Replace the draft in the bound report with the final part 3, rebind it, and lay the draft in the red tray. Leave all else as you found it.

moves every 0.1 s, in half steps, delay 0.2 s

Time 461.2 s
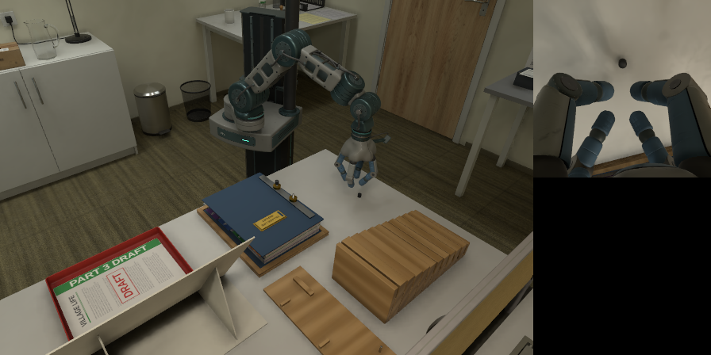C536 R570692508500600500453500412034t500474657i526500657m500526657r474500657e518596547

R522528508
R524536508
R524540506
R519540504
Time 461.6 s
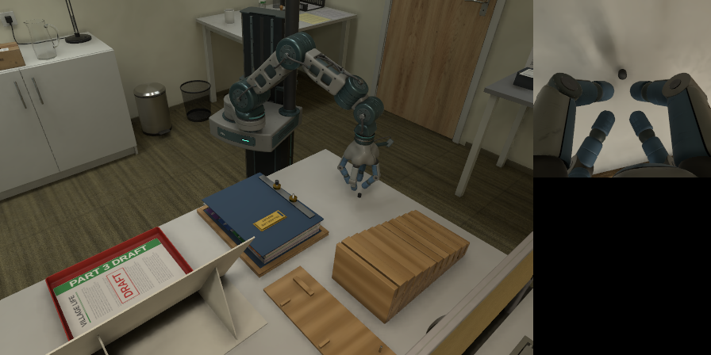C536 R573696509500600500453500412034t500474657i526500657m500526657r474500657e521598547

R513536504
R507530503
R502526502
R500518500
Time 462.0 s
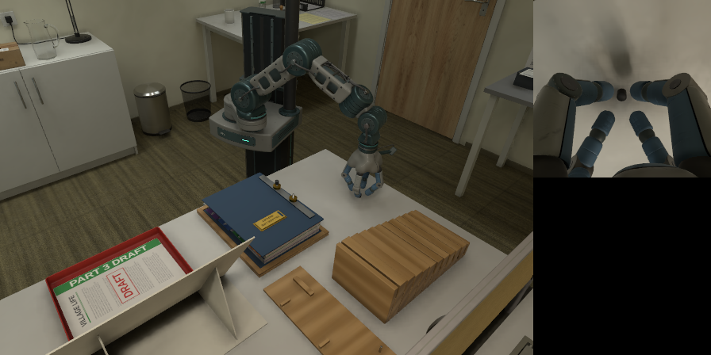C536 R577704509500600500452500412034t500474657i526500657m500526657r474500657e526603545

R500512500
R500506500
R500504500
hold
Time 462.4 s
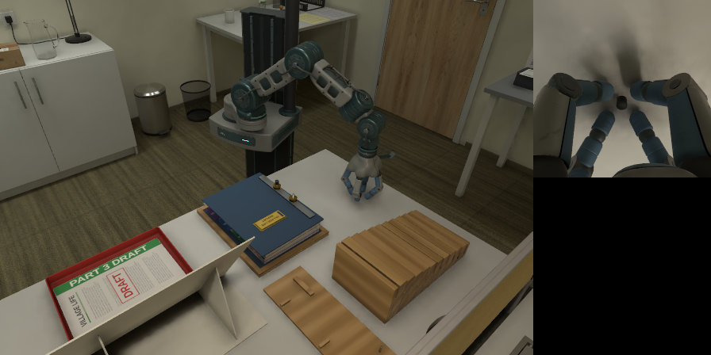C536 R577708509500600500453500412034t500474657i526500657m500526657r474500657e527605545

Rt500504500i496500500m500496500r504500500
hold
hold
Rt500504500i496500500m500496500r504500500
Rt500504500i496500500m500496500r504500500
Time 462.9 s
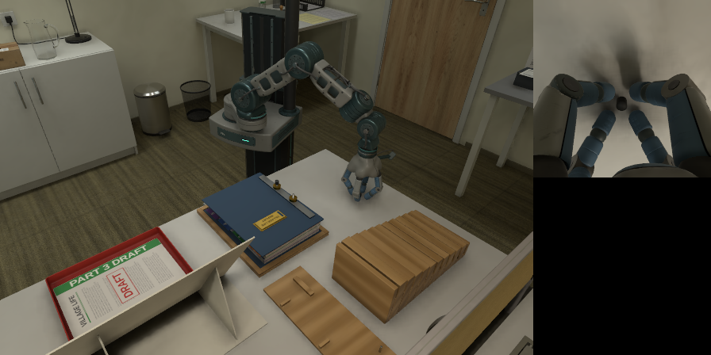C536 R577708509500600500453500412029t500477657i524500657m500524657r476500657e527605545

Rt500504500r504500500
Rt500504500i496500500m500496500r504500500
Rt500504500i496500500m500496500r504500500
Rt500504500i496500500m500496500r504500500
